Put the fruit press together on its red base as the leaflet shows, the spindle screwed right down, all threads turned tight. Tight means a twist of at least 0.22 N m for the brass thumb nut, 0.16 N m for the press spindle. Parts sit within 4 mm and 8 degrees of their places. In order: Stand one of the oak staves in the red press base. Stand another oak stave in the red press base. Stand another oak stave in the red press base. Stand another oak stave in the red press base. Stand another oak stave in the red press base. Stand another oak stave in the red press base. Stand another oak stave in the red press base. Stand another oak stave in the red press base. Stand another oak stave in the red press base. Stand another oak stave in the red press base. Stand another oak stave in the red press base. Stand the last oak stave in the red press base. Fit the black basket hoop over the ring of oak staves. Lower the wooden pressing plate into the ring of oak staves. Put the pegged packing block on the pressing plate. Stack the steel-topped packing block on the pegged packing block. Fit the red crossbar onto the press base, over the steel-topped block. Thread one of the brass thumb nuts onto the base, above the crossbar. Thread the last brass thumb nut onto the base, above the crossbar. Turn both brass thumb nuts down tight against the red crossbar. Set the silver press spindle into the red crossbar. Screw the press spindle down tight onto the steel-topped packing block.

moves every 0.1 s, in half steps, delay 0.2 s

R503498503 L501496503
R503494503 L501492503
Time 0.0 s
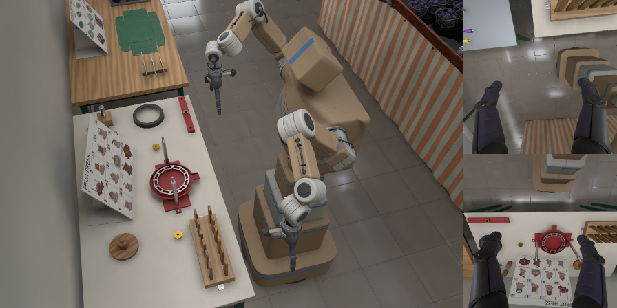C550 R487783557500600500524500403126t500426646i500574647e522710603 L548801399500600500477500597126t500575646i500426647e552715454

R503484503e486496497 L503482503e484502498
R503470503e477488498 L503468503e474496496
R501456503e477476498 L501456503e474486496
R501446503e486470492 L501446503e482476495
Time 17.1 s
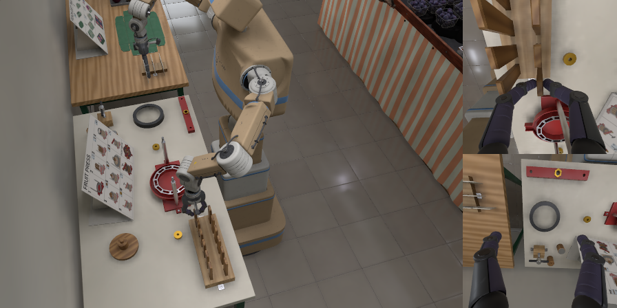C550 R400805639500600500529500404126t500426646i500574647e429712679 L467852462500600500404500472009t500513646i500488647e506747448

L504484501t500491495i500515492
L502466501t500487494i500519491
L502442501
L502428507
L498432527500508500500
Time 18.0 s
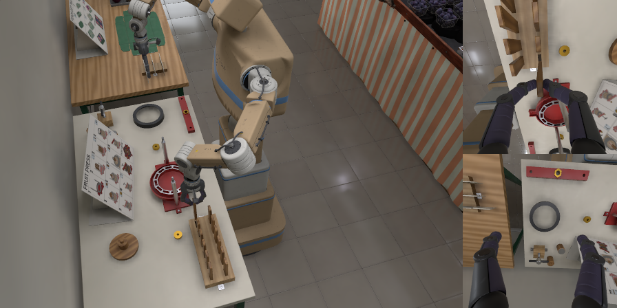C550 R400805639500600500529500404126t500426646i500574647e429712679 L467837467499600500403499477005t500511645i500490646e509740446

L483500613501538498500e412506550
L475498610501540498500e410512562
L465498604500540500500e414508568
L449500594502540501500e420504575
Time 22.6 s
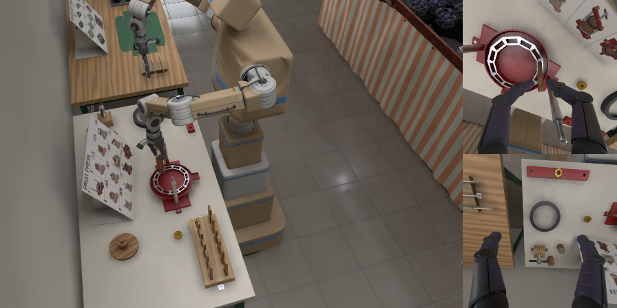C550 R400806640500600500529500404126t500426646i500574647e429712679 L422843529500600501427499569020t500519646i500483647e461745501

L583492440501472498500
L594508433501468498500
L595510431500466500500e548508413
L589510429501466498500e551502421
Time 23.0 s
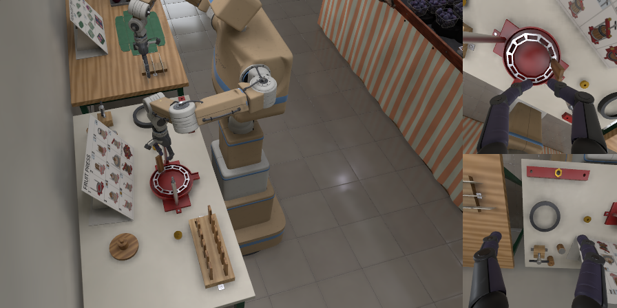C550 R400806640500600500529500404126t500426646i500574647e429712679 L431835523499600500420499560024t500521646i500480647e466740485

L583510427501466498500e559506424
L574508419501466498500
L568510410499464497500
L558510404499464497500
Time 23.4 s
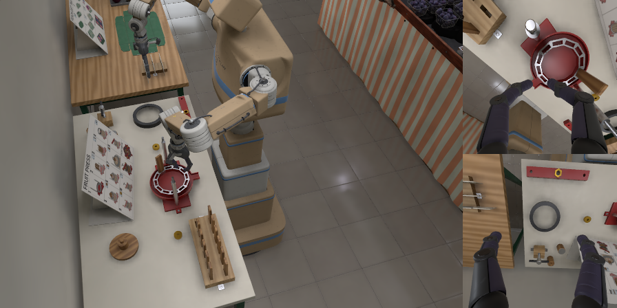C550 R400806640500600500529500404126t500426646i500574647e429712680 L452837507499600501407499536024t500521646i500480647e478742467

L549510399498466499500
L538510395500466500500
L528510393500466500500
L522508393500468500500
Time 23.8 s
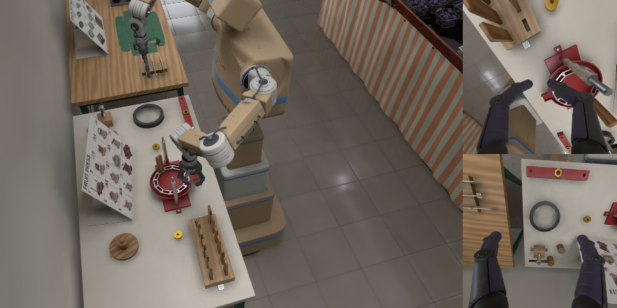C550 R400805639500600500529500404126t500426646i500574647e429712679 L463840490500600500401500514024t500521646i500480647e495743453

L518508396498468499500
L515506403498470499500e535492488
L512506417497474501500
L509502437499482502500
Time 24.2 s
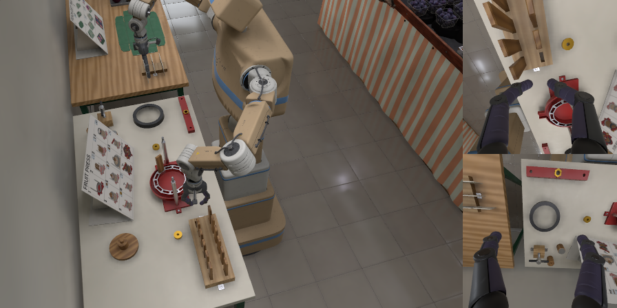C550 R400805639500600500529500404126t500426646i500574647e429712679 L469842464500600501401500487024t500521646i500480647e510743446

L509500460500488500500
L505498481
hold
hold
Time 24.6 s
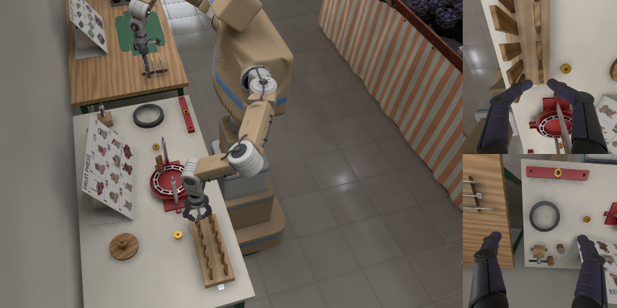C550 R400805639500600500529500404126t500426646i500574647e429712679 L471844451500600501404500474024t500521646i500480647e515742444

hold
hold
hold
L498496506
